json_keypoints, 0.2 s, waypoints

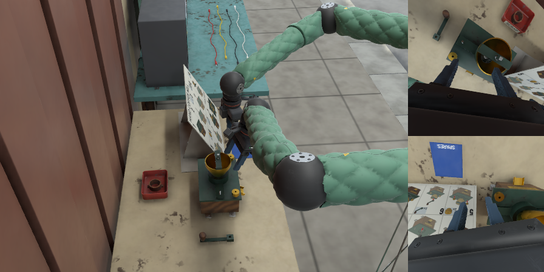R 779 -338 204, -1 0 -100, -41 91 0, 38. L 771 -142 235, 35 5 -93, 42 -90 11, 70. Camera 749 926 1220, 8 -77 -64, -100 -8 -3
{"right": {"points": [779.9, -337.7, 323.9, 791.2, -364.4, 203.9, 767.2, -311.4, 204.0]}, "left": {"points": [728.8, -148.3, 347.1, 790.2, -182.7, 240.0, 752.2, -101.7, 230.0]}}

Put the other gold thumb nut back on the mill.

{"right": {"points": [775.8, -298.5, 313.9, 787.5, -325.1, 193.9, 763.8, -272.0, 193.9]}, "left": {"points": [737.2, -116.6, 343.0, 778.7, -134.5, 228.1, 738.7, -92.9, 221.9]}}
